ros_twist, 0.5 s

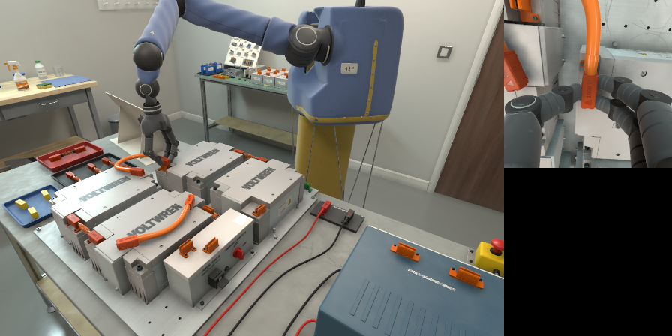R 356 -820 30, 5 6 -100, -74 67 0, 13, tips 0 -17 176, 15 18 177, -15 18 177. Base. Camera 1340 -596 538, -86 10 -50, 11 99 0

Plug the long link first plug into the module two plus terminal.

twist: {linear: {x: 0.007, y: -0.001, z: -0.024}, angular: {x: 0.07, y: 0.18, z: -0.01}}
gripper: {position: 0.000}
thumb: {thumb_x: 0.000, thumb_y: 0.000, thumb_z: 0.000}
index: {index_x: 0.000, index_y: 0.000, index_z: 0.000}
middle: {middle_x: 0.000, middle_y: 0.000, middle_z: 0.000}
cmd_vel: {linear: {x: 0.000, y: 0.000}, angular: {z: 0.000}}
